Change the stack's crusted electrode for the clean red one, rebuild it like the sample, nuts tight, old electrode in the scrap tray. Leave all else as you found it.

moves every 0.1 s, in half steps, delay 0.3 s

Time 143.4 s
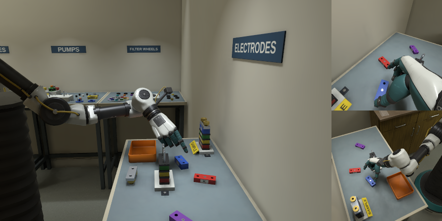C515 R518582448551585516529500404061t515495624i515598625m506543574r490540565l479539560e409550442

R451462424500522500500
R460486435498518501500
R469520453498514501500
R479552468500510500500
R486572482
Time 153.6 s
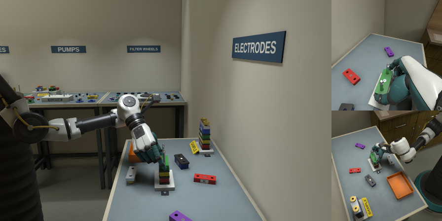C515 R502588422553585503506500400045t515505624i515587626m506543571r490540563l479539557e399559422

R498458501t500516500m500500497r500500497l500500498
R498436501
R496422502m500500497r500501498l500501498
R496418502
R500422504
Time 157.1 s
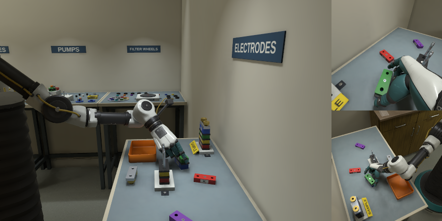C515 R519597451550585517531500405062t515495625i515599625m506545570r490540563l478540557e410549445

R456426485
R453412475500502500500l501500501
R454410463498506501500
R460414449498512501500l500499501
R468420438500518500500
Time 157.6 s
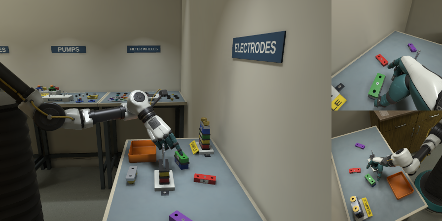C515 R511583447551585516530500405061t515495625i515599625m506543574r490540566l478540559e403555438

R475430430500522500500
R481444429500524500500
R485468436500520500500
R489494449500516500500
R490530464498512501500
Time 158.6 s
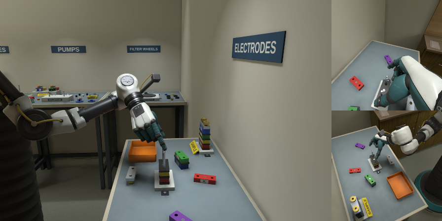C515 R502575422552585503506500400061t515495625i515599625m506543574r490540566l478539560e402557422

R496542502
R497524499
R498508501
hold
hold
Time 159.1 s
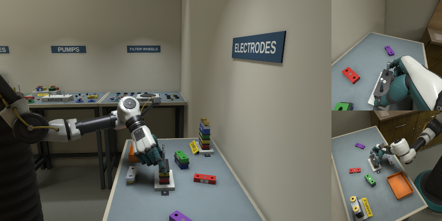C515 R502591422553585503506500400061t515495625i515599625m506543574r490540566l478539560e399559423

hold
Rt500505500i500495500
hold
Ri500496500
Rt500504500i500496500
Rt500504500i500496500
Rt501500500i501500500
Rt500505501i500495501m500500499r500500499l501500499
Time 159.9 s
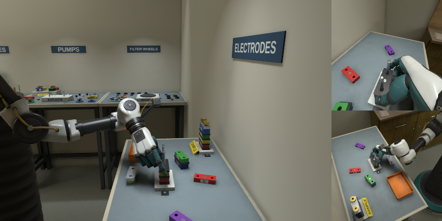C515 R502591422553585503506500400053t515500625i515593626m506543574r490540566l478539560e399559423

Rt500511501i500489501m500500497r500500497l501500497
Rt500515501i500485501
Rm500500497r500500497l501500497
Rm500500497r500500497l501501497
Rm500500497
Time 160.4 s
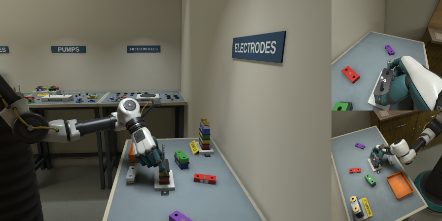C515 R502591422553585503506500400051t515502625i515592626m506543572r490540563l479539557e399559423

Rm500500497r500500497l500500498
Rm500500497r500500497l500500498
R497490499
R497480499m500500497r499501498l500501498
R498462501
R498440501
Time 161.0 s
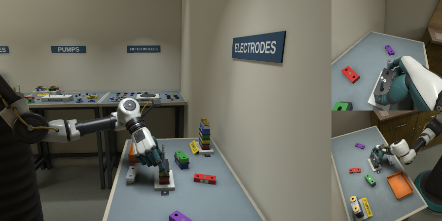C515 R502591422553585503506500400051t515502625i515592626m506543567r491540559l479539553e399559423

R498426501m500501498r500501499l500501499
R496420502
R496418502
R499412503m500501499r500501499l500501500
R502420508500498500500
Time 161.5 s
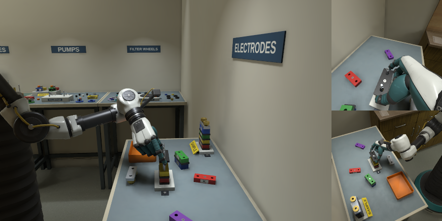C515 R502579422553585503506500400051t515502625i515591626m506544564r490541557l478541551e401557422

R507440517500496500500
R513470529500492500500
R522500543500490500500
R529530552499486498500
R535550563499484498500
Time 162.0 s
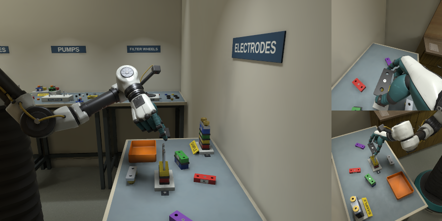C515 R503562423553585504508500400052t515502625i515591626m506545562r490542556l478542551e406554423

R537564567500484500500
R538568568502482499500
R535568563501482497500
R530572557501484497500
R522570543500488500500
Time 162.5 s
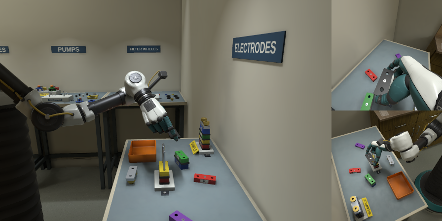C515 R513572439551585511521500402052t515502625i515591626m506545562r490542556l478542551e408552437

R511566526500494500500
R503552510
R498534501
R497516499
hold
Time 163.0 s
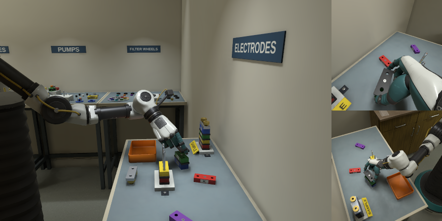C515 R519591451550585516531500405052t515502625i515591626m506545562r490542556l478542551e410549444

hold
hold
Rt500511500i501490500
Rt500504500i500497500
Rt500499500i500501500
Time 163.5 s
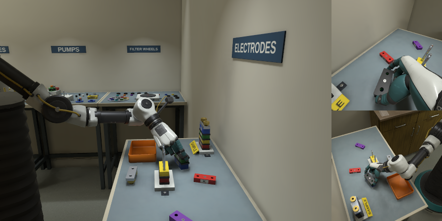C515 R519595451550585516531500405052t515502625i515592626m506545562r490542556l478542551e410548445

Rt500497500i500503500
Rt500495501i500504501
Rt500494500i500506500m500499505r500500503l501498502
Rm500498507r500499504l500499503
Rm500499508r500500505l501498505
R496494500m500500506r500500504l500499503
R487482498m500500505r500500504l501498503
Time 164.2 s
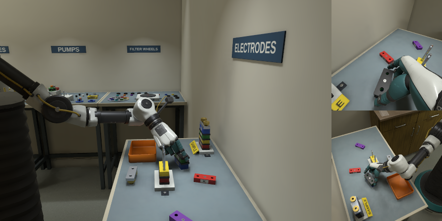C515 R519595451550585516531500405062t515495625i515599626m506544565r490542558l478541552e410548445

R478464493r500500502l501499503
R466440482500502500500r500500502
R456422471500504500500l500500502
R452412455500510500500r500499501
R456414442500516500500r500499501
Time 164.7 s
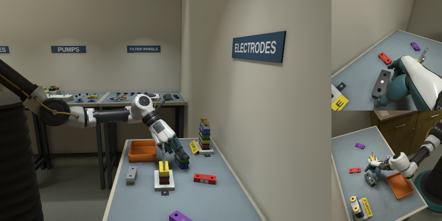C515 R516588449550585516530500405062t515494625i515599626m506543574r490542564l479539558e407552441

R463420429500520500500
R469430424500522500500r500499501
R474450428500522500500
R477476438500520500500
R481512456500514500500
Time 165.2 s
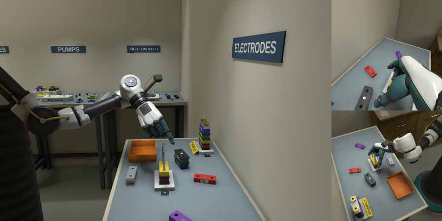C515 R506568433553585509517500402062t515494625i515599626m506543574r490541565l479539559e404555429

R487542471500510500500
R493576486
R497594495
R498594501
R498576501
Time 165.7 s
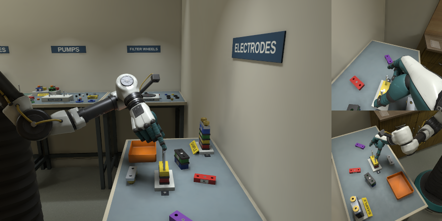C515 R502575422553585503506500400062t515494625i515599626m506543574r490540566l479539559e402557421

R496552502
R497528499
hold
R498500501
hold
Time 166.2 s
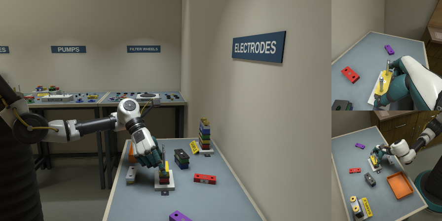C515 R502593422553585503506500400062t515494625i515599626m506543574r490540566l479539559e398560423

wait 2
Rt500504500i500499500
hold
Ri500500499
Rt500503500i500502499
Rt500503500
Ri500507498
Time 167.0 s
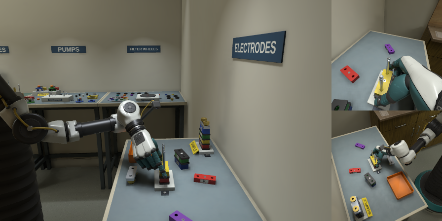C515 R502593422553585503506500400056t515498625i515594627m506543574r490540566l479539559e398560423

Rt500503500i500509498
hold
Rt500503499
hold
Rt500503500
Rt500501500
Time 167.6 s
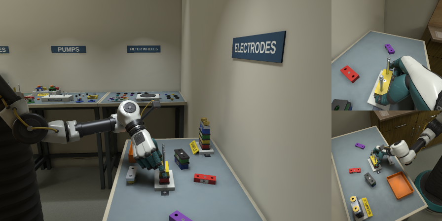C515 R502593422553585503506500400054t515503625i515601625m506543574r490540566l479539559e398560423

Rt500506500i500496501
Rt500511500i500491502m500500497r500500497l500501498
Rt501516500i501486503l501500497
Rm500500497r500500497l501501497
Rt501515500i500493501m500500497r500500497l501501497
Rm500500497r500500497
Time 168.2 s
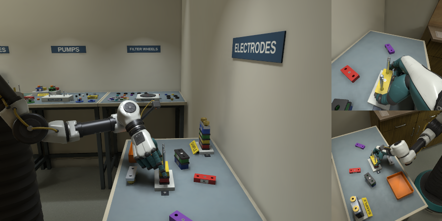C515 R502593422553585503506500400047t515506624i515593627m506543572r490540564l479539558e398560423

Rm500500497r500500497l500500498
R496496497m500500497r500500497l500500498
R496490497m500500497l500500498
R496478497
R498456496m500500497r499501498l500501498
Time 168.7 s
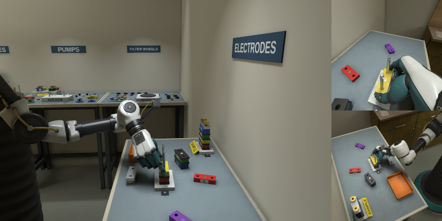C515 R502593422553585504506501400045t515508625i515591628m506544568r490540560l479540554e398560423

R498434496
R496420497m500501498
R496414497r500502499l500501499
R498412496t500514499
R498410496m500501500
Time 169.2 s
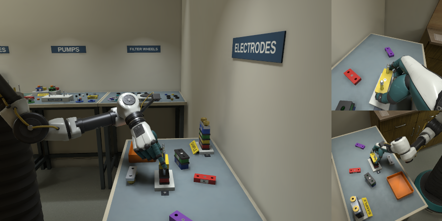C515 R502582422553585504506501400045t515508625i515591628m506544563r490541557l478541551e400558422

R499410503
R504420512500498500500t501512499i501491501
R510444524500494500500i501489501
R518474535500490500500
R526510550500488500500t501512499i500489500
